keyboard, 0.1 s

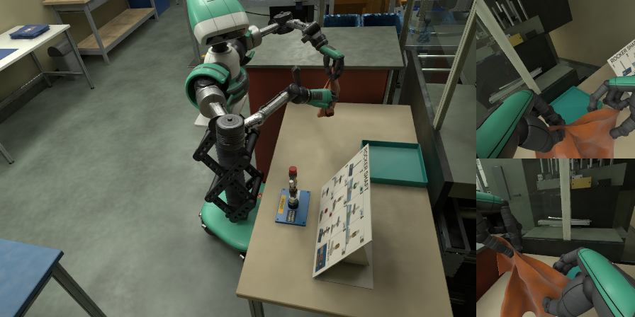R 282 786 1219, 32 71 63, 94 -17 -29, 34, tips 15 21 124, 23 71 126, 6 69 125, -10 40 66, -21 39 59. L 327 727 1297, 0 94 -33, -83 18 52, 1, tips 15 -37 125, 23 -51 126, 6 -53 125, -10 -43 56, -22 -42 51. Base. Camera 1922, -8 66 75, 99 12 0

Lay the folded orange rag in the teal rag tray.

R> x9 thumb 0 1 0 index 0 -2 0 middle 0 -2 0 L> x1
